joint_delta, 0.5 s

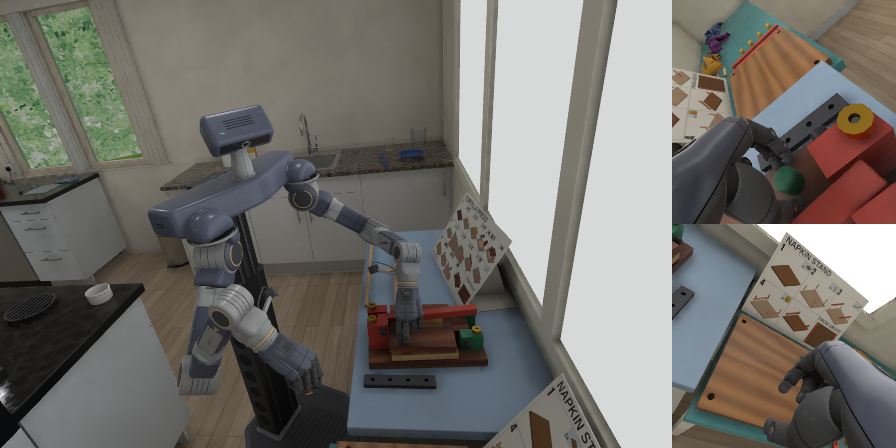R joints 73 45 -41 115 55 -105 -6, 414 -360 242, 0 0 -100, 99 17 0, 18, tips 15 24 125, 16 69 125, 7 44 74, -10 40 66, -22 39 59. L joints 29 52 -71 82 68 -67 -32, 499 13 92, -1 0 -100, -30 95 0, 35, tips 14 -22 125, 23 -72 126, 6 -72 125, -10 -40 67, -21 -39 60. Torso joints 658. Base. Camera 820 -789 887, -48 76 -43, 87 47 -13

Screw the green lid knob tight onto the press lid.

R500500500500500500499499t500499500i500500500m500500500r500500500l500500500 L501500501500500500499471t503477493i499512497m500511497r500500497l501500497 B500500500
